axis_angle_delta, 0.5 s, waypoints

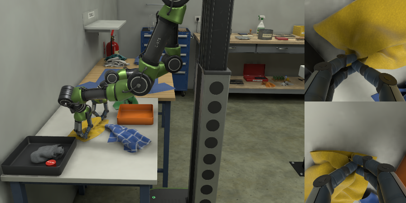R 454 -114 28, 0 0 -100, -92 -38 0, 0, tips 0 -5 145, 12 4 146, -12 5 147. L 495 92 25, 0 0 -100, -64 -77 0, 0, tips 0 2 143, 12 -6 146, -12 -3 146. Base. Camera 164 1305 686, 0 -93 -37, -100 -1 1

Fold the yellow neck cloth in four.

right position: 0.0 0.0 0.0; gripper: 0.0; thumb: 0.0 1.9 -1.1; index: 0.0 -1.6 -0.8; middle: 0.0 -1.7 -0.9
left position: 0.0 0.0 -0.3; thumb: 0.0 -1.6 -0.9; index: 0.0 1.4 -0.7; middle: 0.0 1.6 -0.8
base: 0.0 0.0 0.0
